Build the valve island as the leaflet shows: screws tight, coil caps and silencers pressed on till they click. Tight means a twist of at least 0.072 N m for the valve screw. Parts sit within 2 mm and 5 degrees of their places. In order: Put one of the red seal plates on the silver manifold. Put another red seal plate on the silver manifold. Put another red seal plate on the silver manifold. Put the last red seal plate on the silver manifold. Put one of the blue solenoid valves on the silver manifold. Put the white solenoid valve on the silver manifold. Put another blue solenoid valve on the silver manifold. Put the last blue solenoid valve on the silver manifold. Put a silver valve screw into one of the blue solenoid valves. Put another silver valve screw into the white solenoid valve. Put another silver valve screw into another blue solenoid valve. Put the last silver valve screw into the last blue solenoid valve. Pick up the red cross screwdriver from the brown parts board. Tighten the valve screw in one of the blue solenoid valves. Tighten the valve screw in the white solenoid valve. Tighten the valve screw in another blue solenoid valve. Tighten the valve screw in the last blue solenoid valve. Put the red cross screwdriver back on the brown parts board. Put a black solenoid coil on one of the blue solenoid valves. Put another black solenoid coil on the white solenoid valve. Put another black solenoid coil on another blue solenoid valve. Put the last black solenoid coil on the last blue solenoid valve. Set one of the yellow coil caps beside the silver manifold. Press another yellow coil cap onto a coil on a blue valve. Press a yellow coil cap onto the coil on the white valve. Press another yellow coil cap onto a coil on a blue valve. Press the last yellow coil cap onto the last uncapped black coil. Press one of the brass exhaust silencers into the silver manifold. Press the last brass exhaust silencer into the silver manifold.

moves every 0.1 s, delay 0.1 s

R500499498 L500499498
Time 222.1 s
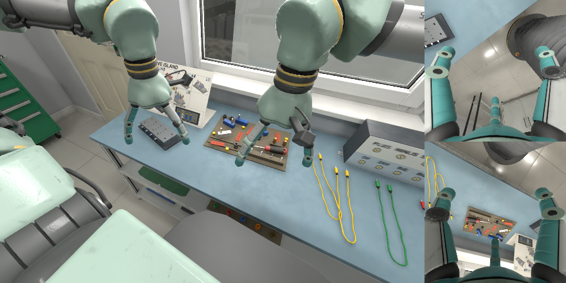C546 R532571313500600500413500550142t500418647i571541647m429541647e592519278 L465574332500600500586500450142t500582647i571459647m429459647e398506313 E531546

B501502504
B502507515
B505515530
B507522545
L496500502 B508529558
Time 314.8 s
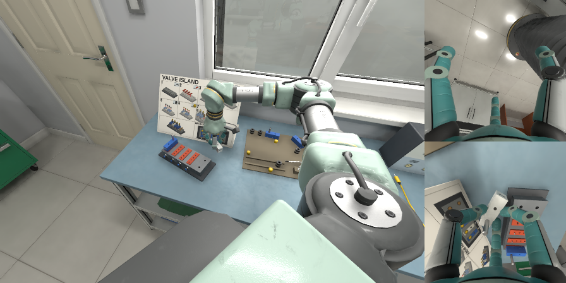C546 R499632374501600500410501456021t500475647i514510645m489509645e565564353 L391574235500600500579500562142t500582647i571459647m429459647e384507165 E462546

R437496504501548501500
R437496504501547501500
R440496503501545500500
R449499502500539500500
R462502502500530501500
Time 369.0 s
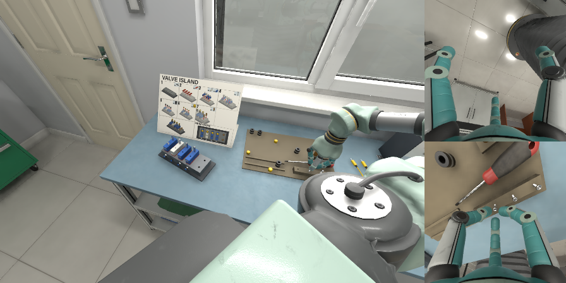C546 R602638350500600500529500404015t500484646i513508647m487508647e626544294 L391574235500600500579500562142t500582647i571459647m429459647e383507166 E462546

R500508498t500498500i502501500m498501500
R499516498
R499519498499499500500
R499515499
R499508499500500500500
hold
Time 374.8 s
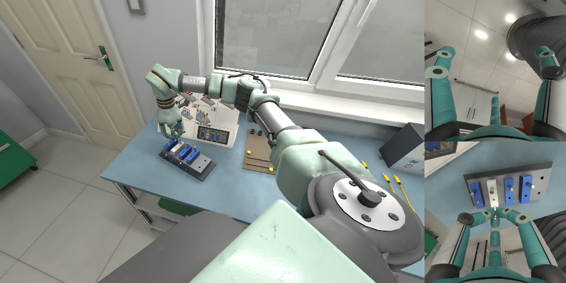C546 R459620372500600500534500406000t500492646i508504646m494503646e529563356 L391574235500600500579500562142t500582647i571459647m429459647e385507165 E462546

R500520500
R501518499
R501511499500499500500
R501505499
hold
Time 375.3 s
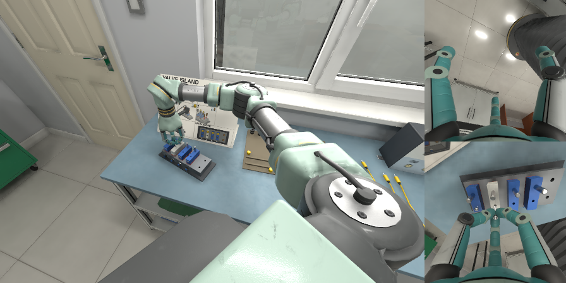C546 R459628372500600500534500406000t500492646i508504646m494503646e527568355 L391574235500600500579500562142t500582647i571459647m429459647e384507165 E462546

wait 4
R502498500
hold
hold
hold
R501501499
R500502498
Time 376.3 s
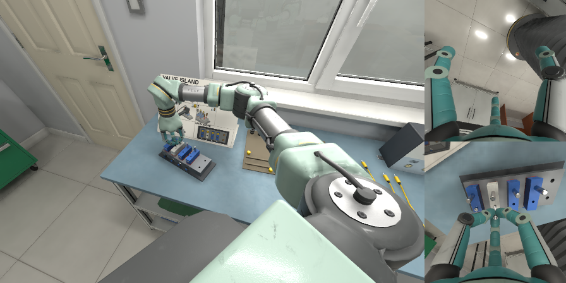C546 R459628372500600500534500406000t500492646i508504646m494503646e527568356 L391574235500600500579500562142t500582647i571459647m429459647e384507165 E462546

R500502497
hold
hold
hold
Rt500505497i495495497m503498499
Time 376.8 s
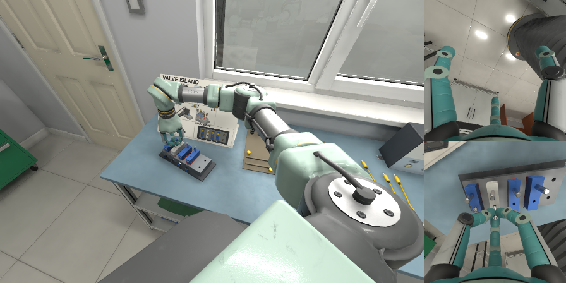C546 R459629372500600500534500406000t500492646i508504646m494503646e527569355 L391574235500600500579500562142t500582647i571459647m429459647e384507165 E462546

hold
hold
R501499499
R500499498
hold
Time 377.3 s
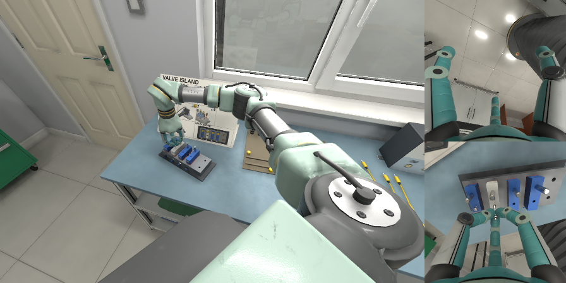C546 R459629372500600500534500406000t500492646i508504647m494503647e527569355 L391574235500600500579500562142t500582647i571459647m429459647e384507165 E462546

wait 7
R502499500
hold
hold
hold
hold
R501500499
hold
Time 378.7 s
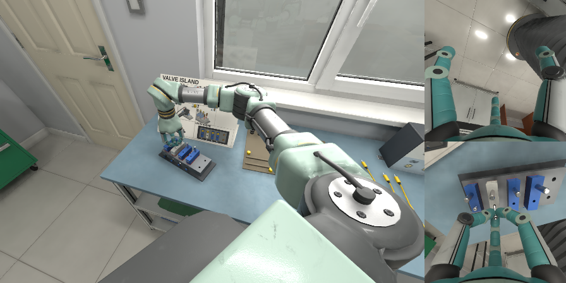C546 R459629372500600500534500406000t500492646i508504647m494503647e527569355 L391574235500600500579500562142t500582647i571459647m429459647e384507165 E462546

R501501499
R501501500
R501502500
R502503500
R502505500
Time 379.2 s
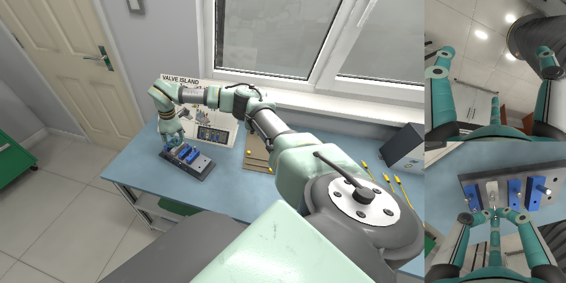C546 R459631372500600500534500406000t500492646i508504647m494503647e527569355 L391574235500600500579500562142t500582647i571459647m429459647e384507165 E462546

R502506500
R501506500
R501505500
R501505501
R501504501
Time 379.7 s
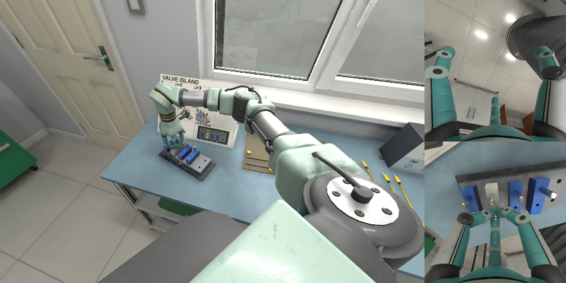C546 R459634372500600500534500406000t500492646i508504647m494503647e527571355 L391574235500600500579500562142t500582647i571459647m429459647e384507165 E462546

hold
hold
hold
Rt500503498i495497497
Rt500501499i498499499m501499499
Rt500499500i501500500m499500500
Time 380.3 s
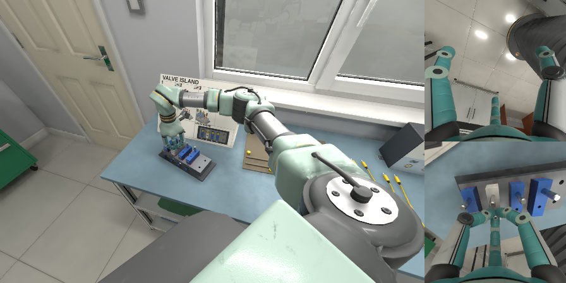C546 R459635372500600500534500406000t500492646i508504647m494503647e527572355 L391574235500600500579500562142t500582647i571459647m429459647e384507165 E462546

Rt500498500i502501500m498501500
Rt500497500i503502500m497502500
Rt500496500i504502500m496503500
Rt500496500i504502500m494504500
hold
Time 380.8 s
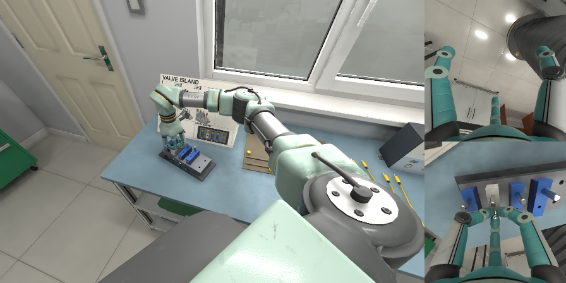C546 R459635372500600500534500406007t500488646i511506647m491505647e527572355 L391574235500600500579500562142t500582647i571459647m429459647e384507165 E462546

hold
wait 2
Rt500499501
R501497499
R501486499
R503472499
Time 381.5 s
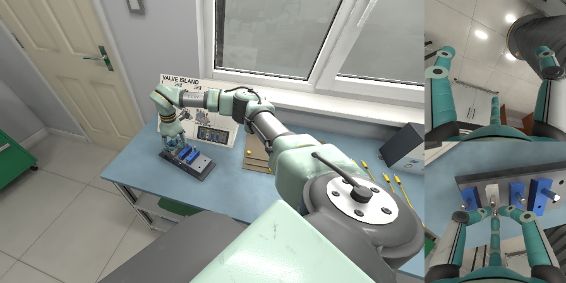C546 R459635372500600500534500406015t500484647i514507647m486508647e527572355 L391574235500600500579500562142t500582647i571459647m429459647e384507165 E462546

R511461498
R522461496
R539472493
R553486491500501500500
R562497489
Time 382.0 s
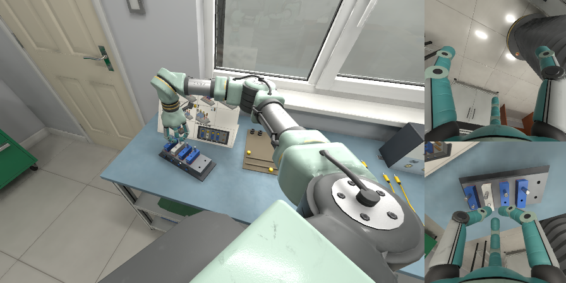C546 R465621371500600500534500406015t500484647i514507647m486508647e535564357 L391574235500600500579500562142t500582647i571459647m429459647e385507165 E462546

R564500489
R564501488
R564501489499501500500
R564501488
R564501488
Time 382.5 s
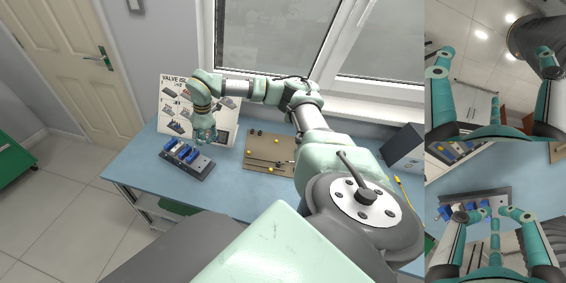C546 R493621367500600500533500406015t500484647i514507647m486508647e563563354 L391574235500600500579500562142t500582647i571459647m429459647e384507165 E462546

R563501488
R563502489
R563503489
R563504489500501499500
R563504488
